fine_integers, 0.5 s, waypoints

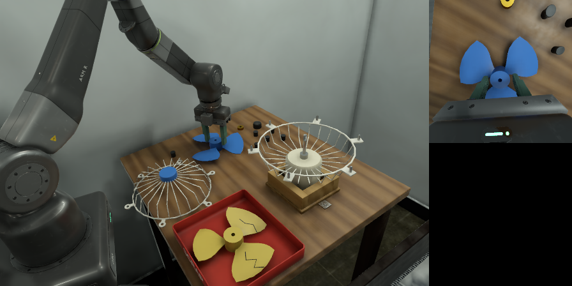R 531 277 38, 0 0 -100, 67 -74 0, 54. Camera 308 -524 571, 22 81 -55, 94 -33 -11
53126,27666,3800,29306,11247,-30,5363

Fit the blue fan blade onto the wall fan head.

53169,27679,4504,29299,11245,-52,3295
